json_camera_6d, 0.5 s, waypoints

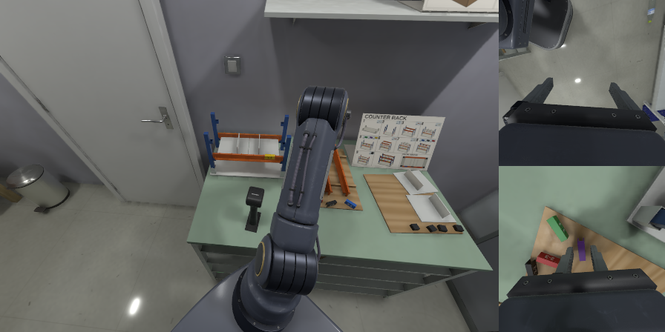R 254 83 875, 0 67 75, -46 -66 59, 33. L -396 555 162, 0 66 75, -43 68 -60, 110. Base. Head -45 48. Camera 742, 0 -67 -75
{"right": {"position": [0.254, 0.083, 0.875], "rotation": [-0.888, 0.342, -0.307, -0.460, -0.663, 0.591], "gripper": 0.033}, "left": {"position": [-0.396, 0.555, 0.162], "rotation": [0.905, 0.320, -0.280, -0.425, 0.678, -0.600], "gripper": 0.110}, "base": [0.000, 0.000, 0.000], "head": [-0.787, 0.842]}

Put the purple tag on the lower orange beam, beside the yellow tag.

{"right": {"position": [0.254, 0.091, 0.883], "rotation": [-0.888, 0.343, -0.307, -0.460, -0.662, 0.592], "gripper": 0.000}, "left": {"position": [-0.396, 0.555, 0.162], "rotation": [0.905, 0.320, -0.280, -0.425, 0.678, -0.600], "gripper": 0.110}, "base": [0.000, 0.000, 0.000], "head": [-0.784, 0.842]}
